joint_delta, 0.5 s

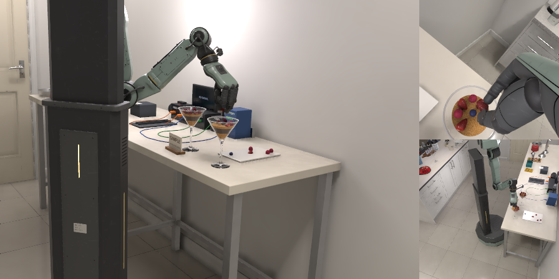R joints 77 2 134 -17 -110 39, 147 -406 227, 18 7 -98, -52 -84 -15, 5, tips 19 39 149, 21 72 150, 8 52 87, -13 48 78. Torso joints 825. Base. Camera -1435 -651 478, 96 18 -23, 19 -98 5

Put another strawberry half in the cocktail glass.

R502447518486527535498t500501500i500499500m500500500r500500500 B500500500
